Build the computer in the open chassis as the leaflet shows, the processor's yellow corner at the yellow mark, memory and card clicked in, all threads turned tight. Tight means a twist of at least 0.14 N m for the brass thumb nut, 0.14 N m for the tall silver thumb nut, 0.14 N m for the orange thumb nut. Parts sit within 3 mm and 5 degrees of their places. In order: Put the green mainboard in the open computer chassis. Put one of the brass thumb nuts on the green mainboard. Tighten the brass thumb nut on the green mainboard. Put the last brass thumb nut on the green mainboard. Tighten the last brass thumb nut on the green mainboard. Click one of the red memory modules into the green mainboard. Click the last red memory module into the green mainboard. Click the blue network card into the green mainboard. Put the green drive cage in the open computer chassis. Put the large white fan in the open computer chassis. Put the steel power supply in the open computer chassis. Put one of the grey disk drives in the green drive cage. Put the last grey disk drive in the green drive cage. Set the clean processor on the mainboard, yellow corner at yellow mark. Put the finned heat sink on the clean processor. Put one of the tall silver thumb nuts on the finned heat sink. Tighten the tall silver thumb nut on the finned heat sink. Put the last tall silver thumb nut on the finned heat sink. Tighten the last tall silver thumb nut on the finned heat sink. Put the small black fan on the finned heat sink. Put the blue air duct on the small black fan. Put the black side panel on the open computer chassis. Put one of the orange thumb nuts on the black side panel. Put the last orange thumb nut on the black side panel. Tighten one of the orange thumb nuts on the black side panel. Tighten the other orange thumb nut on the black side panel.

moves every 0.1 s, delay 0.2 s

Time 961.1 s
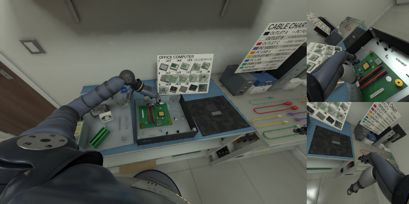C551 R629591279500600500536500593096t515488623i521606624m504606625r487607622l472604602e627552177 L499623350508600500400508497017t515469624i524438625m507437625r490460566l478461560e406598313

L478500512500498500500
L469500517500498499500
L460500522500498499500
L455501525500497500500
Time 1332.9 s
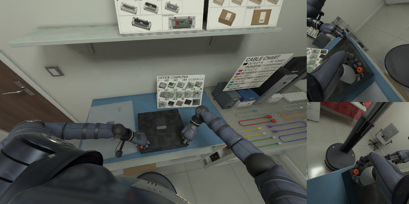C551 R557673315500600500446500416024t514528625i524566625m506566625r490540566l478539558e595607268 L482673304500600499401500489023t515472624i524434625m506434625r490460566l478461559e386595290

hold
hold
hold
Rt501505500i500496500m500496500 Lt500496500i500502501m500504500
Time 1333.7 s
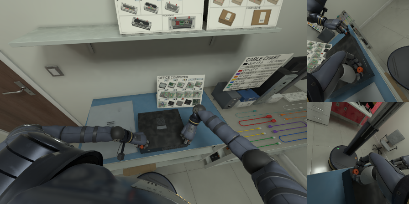C551 R557673315500600500450500414015t515531625i524562625m506562625r490540566l479540559e594606269 L482673304500600500401500486017t515469625i524437626m506438625r490460566l478461559e385596289

R500500499500531500500t501514495i499494498m500495498r500500497l500500497 L500500500500531500500t503477491i498510496m499509495r500500497l501499498
R500500500500539501500t502518494i499492497m500493498 L500500501500539500500t504466485i497516494m499514493l501500497e513495527
R500500499500544501500t504520493i499491497m500494497r500500497 L501499501500543500500t504464482i497518493m499515493r500500497l501500497
R500500499500547500500t505521492i498490496m499494497r500500497l501501498 L501499500500547499500t503464482i497520492m500515493r500500497
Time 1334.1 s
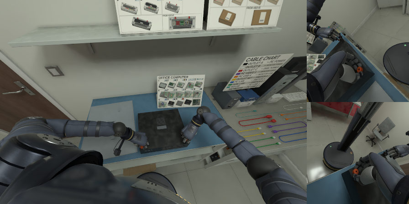C551 R557673315500600500421500439011t513534624i524561625m506559624r490540563l479540557e599609261 L482673304500600500403500524010t517465623i523439625m505442623r490460564l479461557e388593297

R499500499500550500500t505523491i498489496m499493497l501501498 L501499499500551499500r500500497l500500498
R499500499501555500500t506523491r500500497l500501498 L501499499499556500500t500468484i497518492m500513493r500500497l500500498
R499500498501558500500r500500497l500500498 L501500498499559501500t499472487i497515494m499511494r500500497l500500498
R498499498501558501500l500500498e498517448 L500500498500558501500t498477491i498512496m499509496l500499498
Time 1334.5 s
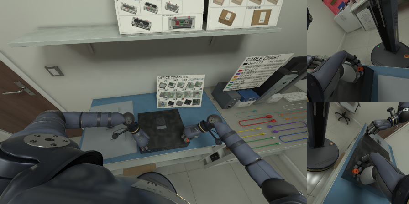C551 R557673315501600499401501510010t513535624i524560625m506558623r491540560l479541554e605615242 L482673304501600500446500584010t518465624i524439625m506442624r490460560l479461555e400598307

R498500499501557501500e482524451 L500499499500557501500t497482493i499510497m500506497r500499497l500499498
R497500499501557500500t507522491i497490496r499501498l500501498 L500499499500558501500t497484494m501505498
R497499500501558500500e454531464 L500500499500558500500t497486495i498508497m501504498l500499499
R497499500501558500500t507521492m500494497 L499500499500557500500t497487495r499499499l500499499
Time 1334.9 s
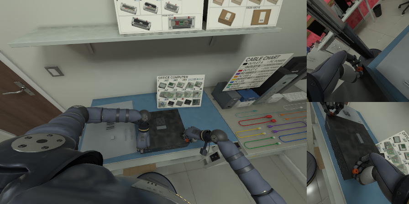C551 R557673315500600499442501582010t513535623i524560625m506558623r490540558l479541552e600624222 L482673304500600500528500596010t516465624i524439625m505441624r490459557l479460552e419602318

R497499500501551500500t508522491r500502499 L499500500500550501500t498486495m500505498
R497499501500530499500 L499500500500529501500t499483494i498509497m500507497r500498499
L500499500501510501500t500481493i498510497m500508497
hold
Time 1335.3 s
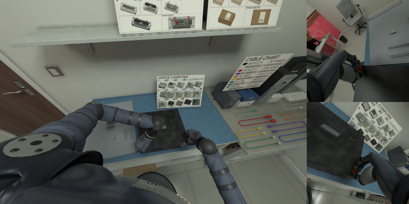C551 R557673315499600500507500600010t514535623i523561625m506558623r490542556l478542551e578634214 L482673304500600499582500557011t515466624i524440625m506441624r490458556l478459551e431603323

L499500501500500500500t499485495i499508498m500506498
L499500501t499486495
Lt499487496i499507498m500505498
Lt499488496
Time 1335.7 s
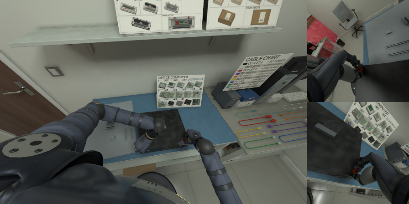C551 R557673315500600499508501600010t514535623i523561625m506558623r490542556l478542551e577634214 L482673304500600500583500556011t514466624i524440625m506441625r490457556l478459551e431603323

Lt499489497i498505498
Lt500490497m500504498
L499500501i499505498
Lt500490497
Lt500489496i499506498
Lt500488496m500505498
Rt507520493r500501500 Lt500489496
Rt503509498i499495499m500497499 Lt500495499i500503499m500502499e502495504
R498499502501499500500t500499500i500501500m500501500r500499500 L499500501500499500500t500501500i501500500m500499500
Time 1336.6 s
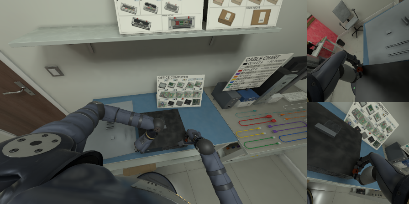C551 R557673315500600499508501600010t514535623i523561625m506558623r490542556l478542551e577634214 L482673304500600500583500556011t514466624i524440625m506440625r490457556l478459551e431603323

R497499502500482500500t500499500i500502500m500502500r500499500 L499500501500483500500t500502500i500498500m500498500e494492504
R497500501500460500500t500498499i500504500m500504500 L499500500500460500500t500503500i500497500m500497500
R499500501500447500500t501498499i500504500m500503500 L500500501500447500500t500503500i500496500m500496500
R500500500500443500500i500501500e555468531 L500500500500443500500
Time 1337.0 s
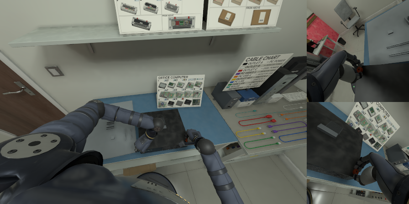C551 R557673315500600500489500599015t513531624i523562625m506560623r490542556l478542551e588630217 L482673304500600500571500570016t513469624i524438625m506438625r490457556l478459551e428600324

R501500500500443501500 L499500500500442499500
R501499500500443501500e521477542 L499500500500443499500t501502500r500500503l500500502
R501499501500442501500 L499500500500442499500i499499500m500499500r500501504l500501503
R499499500499441501500t500498501m500501501r500500503l500500502 L500500500500441499500r500502507l501502506
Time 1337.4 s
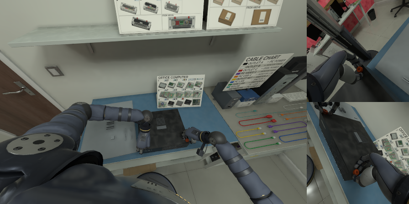C551 R557673315501600500419501559019t514530623i523564625m506563624r490542556l478542551e606618231 L482673304499600500495500600021t514471624i524435625m506435625r490457556l478459551e410599315

R499499501499442501500t501498501i500501500m500502501r500499504l500499503 L499500500500442499500
R499499501500446501500i500502500m501503501r500497505l501498506 L499499499500446499500r499500503l500500503
R499500500500450500500i500502501r500499506 L500499499500450499500r500500502l500500502
R500500499499454499500l500500503 L501499499500455499500r500500502l500500502e478498471
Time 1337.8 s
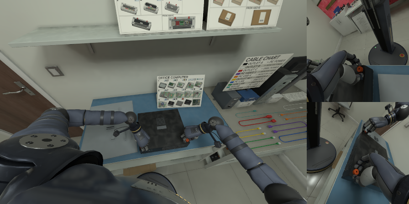C551 R557673315500600501402500478021t514528624i523565625m506564624r490541559l478541554e602613252 L482673304499600500421499562024t514472624i523434625m506434625r490459563l479461557e393593304

R500499500499458499500r500501503l500500502 L501499499501459499500e482507465
R500499500499462500500r500500502l500500502 L500500498501462499500r500501501
R500500500499475500500m500501501 L500499499501474499500r500501501
R500500500500490499500
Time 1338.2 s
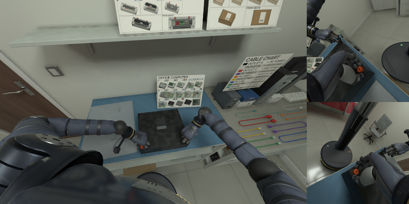C551 R557673315500600500437500423023t515528624i523566626m507566625r490540565l479540558e595608267 L482673304500600500400500502024t514473624i523434625m506434625r490459565l479461559e386595291

Rl500499501
R501500500500500500500
hold
hold
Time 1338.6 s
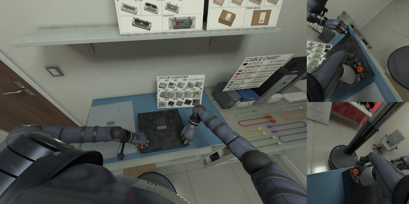C551 R557673315500600500450500414024t515528624i523566626m507567626r490540566l479539560e594607268 L482673304500600500401500486024t514473624i523434625m506434625r490460566l479460559e385596288

L500500500500499500500
L500500500
R499500499 L500500500500500500500
hold
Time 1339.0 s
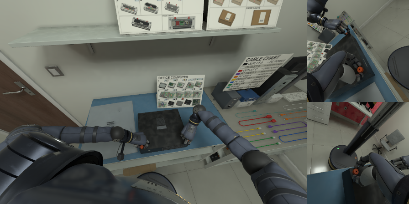C551 R557673315500600500449500414024t515528624i523566626m507567626r490540566l479539560e594607268 L482673304500600500401500485024t514473624i523434625m506434625r490460566l479460559e385596288

L500500500
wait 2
R501500500t500504501i500494500m500494500 Lt501496500i500504500m500504500
hold
Rt500505500i500494499m500494499 Lt500496500i500504500
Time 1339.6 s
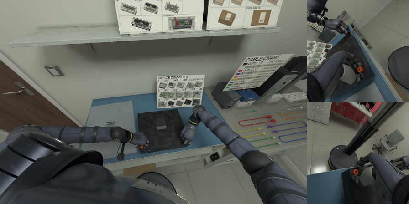C551 R557673315500600500449500414022t515528624i524565626m507566626r490540566l479539560e594607268 L482673304500600500401500485022t515472624i523435625m506435625r490460566l479460559e385596288

R500500500500502500500t500504499m500498499 L501500499500503500500t500496500i500504500m500503500
R500500500500516500500t501511496i499494498m499495498r500500498l500501498 L501500499500517500500t501493498i500502499m500502499
R500500500500532500500t502517494i499492497m499493497r500500497l501500497 L500500500500531500500t503478492i499509497m500509496r500499498l500500498
R500500500500539500500t502517494i499492497l501501497 L500499502500539500500t505465483i497515493m499515492r500500497e513494529
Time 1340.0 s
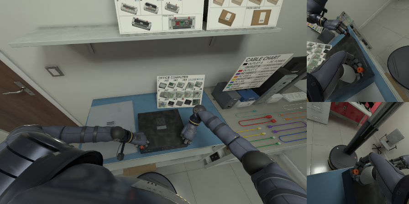C551 R557673315500600500441500419013t515532624i524560625m506560625r490540565l478539560e595608267 L482673304500600500400500496015t514469624i524439625m506439625r490460566l479460559e386595291

R500499499500544501500t503518494i498491497m500494497r500500497l501501497 L501499501500544500500t504465482i497518492m499515492l501500497
R499499499500548501500t503520493i498490497m500493497r500500497 L501499500499548500500t503465482i497521491m499515492r500500497
R499500499500552500500t504521492i498489496m500492496l500500498 L501499500499553500500m500514493r500500497l501499498
R499500499501556500500t504523491i498489496r500500497l500500498 L501499499500557500500t501467483r500500497l500500498
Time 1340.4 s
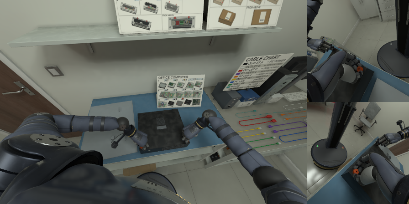C551 R557673315500600499404500471011t514533624i524559625m506558624r491540561l479540556e602613252 L482673304500600500417500556009t518464623i525439625m505442623r490460563l479460556e393595302

R499500499501557500500t504522492l500500498 L501499499500558500500t500470486i495516494m501513494r500500497l500500498
R499500499501556500500t504520493i498491497m499493497r500501497l500501498 L500499499500557501500t500473488i494513495m500512495l500500498
R499500499501555500500t504518494i498492497m499494497l500501498 L499499499500556501500t499478491i495510496m500509496r500499497l500499498
R498500499501554500500t504516494r499501498l500501498 L499499499500555501500t498483494i496509497m500507497l500499498
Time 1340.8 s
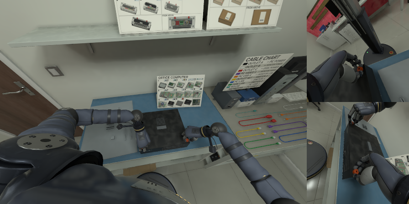C551 R557673315500600499415501552010t514533624i524559625m506558624r491540558l479540553e605619231 L482673304501600500487500599009t517465623i526441625m506441624r491460559l479460554e409601313

R498500500500554500500t504514495i498493497m500495498r499501499e461528467 L499499500500555501500t498486495i498508497m500505497l500499498
R498499501500556500500t504514496i498493498l500501499 L499499500500556501500t498487496i498507498m500505498r499499499
R498499500501552499500t504516495i498492498r500502499 L499499500500551501500t498488496i498508497l500499499e534497514
R499499500501532499500t504520493i498490497m500494497 L499499500500531501500t499485495i498509497m501507497r499499499
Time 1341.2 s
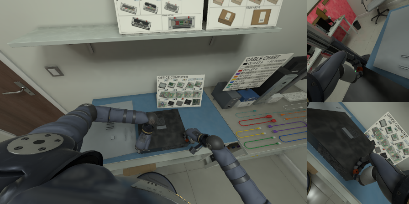C551 R557673315499600499480501598011t514533624i524559625m505558624r490541557l478542551e590629217 L482673304501600500565500576010t515466624i524440625m505441624r490459557l478459551e426603321

R499499501500511499500t504519493 Lt499483494r500498499
R499500501t504516494i498491496m500494497 Li498509497
R499499501500500499500t504513496i498493497m500496498
hold
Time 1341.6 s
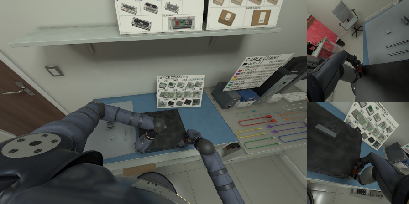C551 R557673315499600500508500600010t514533624i524559625m506558624r490543556l478542551e580633214 L482673304500600499583500556011t514466624i524441625m506441624r490457556l478458551e432602323

Rt503516495i499492497m500495498
Rt502512496i499493498m500496498 Lt500489496i499506498m500505498
Rt501504499i500498499m500499499 Lt500497499i500502499m500502499
R499500501500494500500t500499500i500501500m500501500 L499500500501495500500t500501500i500499500m500499500e499493505
R498500501500473500500t500498500i500503500m500503500 L499500500501474500500t500502500i500497500m500497500
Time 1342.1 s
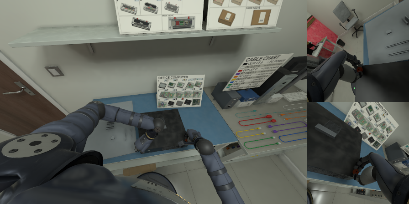C551 R557673315500600500508500600011t515533624i524559625m506558624r490543556l478542551e580633214 L482673304500600499583501556011t514466624i524441625m506440624r490457556l478458551e432602323

R498500500500453500500t500497500i500504500m500504500 L500499500500454500500t500503500i500496500m500496500e472496494
R500500499500446500500t501497500i500504500m500504500 L500500500499445500500t500503500i500496500m500496500
R501500500500446500500e546469532 L500500501500445499500t501502500
R501500500499446501500 L499500501500445499500t501502500r500501502l500501501
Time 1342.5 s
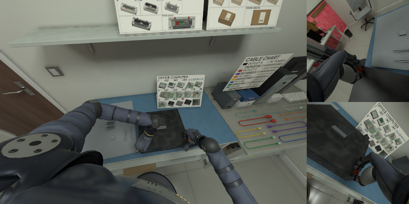C551 R556673315501600500461500592018t514529624i524563625m506562624r490543556l478542551e600624221 L482673304499600500549500587018t514470624i524437625m506437624r490457556l478458551e422600321

R501500499499446501500i500501501m500502501r500499502l500500502e514481541 L499500500500445499500i499499500m500499500r500502506l501502505
R501499500500444501500i500502500r500498506l501498505 L499500499500444499500r500502504l500502504
R499499500500441501500m501502501r500499504l501497505 L500500499500442499500r500503504l501502506
R499499500499443501500i500501500r500499503l501498505 L500500500500443499500i500499500r500502504
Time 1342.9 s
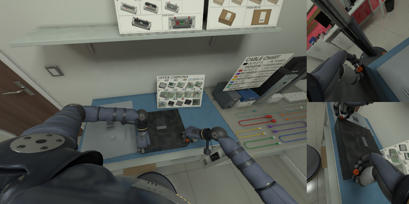C551 R557673315501600500407501536022t515528624i524565625m505564625r490542557l478542552e607615238 L482673304499600500470500595022t515472624i524435625m506435625r490459560l478460554e404597312

R499500500499447500500r500498503l500500503 L500499500500447499500m500499501l501500504
R500500500499451500500m500501500r500498504l500500502 L500499500501451499500l500500502
R500500499499456500500l500500502 L501499499501456499500t500501500r500499501e478500468
R500500499499459499500r500500502 L501499499500460499500r500499501
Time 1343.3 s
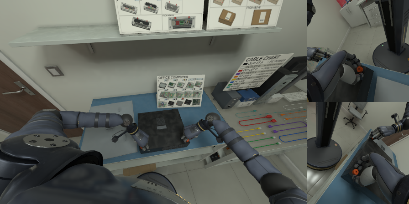C551 R557673315500600501410500457023t515528624i524566625m506566625r490540563l479540558e601610258 L482673304499600500410499543023t515472624i524434625m506434625r490461564l479461559e390592301

R500500499499463499500r500501501 L500499498500463499500r500499501e488512465
R500499500499478500500r500501501 L501499500501477499500
R500499500500492500500 Lr500500501
L501500500501498500500
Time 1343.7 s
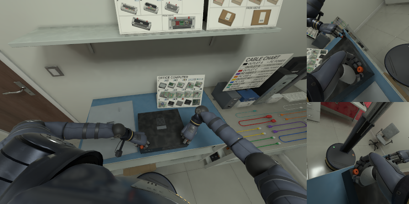C551 R557673315500600500447500415024t515527624i524566625m506566625r490540565l479539559e594606269 L482673304500600499401500489024t515473624i524434625m506433626r490460565l479461559e385596288

R501501500
hold
hold
hold
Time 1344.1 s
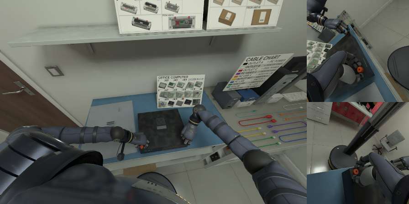C551 R557673315500600500450500413024t515527624i524566625m506566625r490540566l479540559e594606269 L482673304500600500401500485024t515473624i524434625m506433626r490460566l479461560e385596287

hold
L501499499
hold
hold
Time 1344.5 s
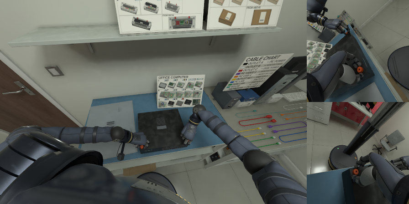C551 R557673315500600500450500413024t515527624i524566625m506566625r490540566l479540559e594606269 L482673304500600500401500485024t515473624i524434625m506433626r490460566l479461560e385596287

hold
Rt500505500i500495500m500495500 Lt500496501i500503501m500506500
hold
Ri500494500m500495500 Lt500496500i500505500m500506499
R500500500500503500500t500501500i500499500m500500499 L500500500500503500500i500502499m500501499
